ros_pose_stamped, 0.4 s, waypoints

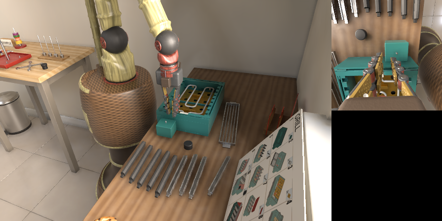R 155 -392 909, 1 -1 -100, -74 67 -1, 18. Base. Camera -136 -1169 1458, 27 79 -55, 93 -36 -6
pose: {position: {x: 0.1546, y: -0.3916, z: 0.9088}, orientation: {x: -0.404, y: 0.915, z: -0.005, w: 0.004}}
gripper: {position: 0.0182}
base: {forward: 0.0000, left: 0.0000, turn_left: 0.000}

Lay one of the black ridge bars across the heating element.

pose: {position: {x: 0.0176, y: -0.4401, z: 0.8747}, orientation: {x: -0.408, y: 0.913, z: -0.003, w: 0.001}}
gripper: {position: 0.0256}
base: {forward: 0.0001, left: -0.0001, turn_left: 0.000}
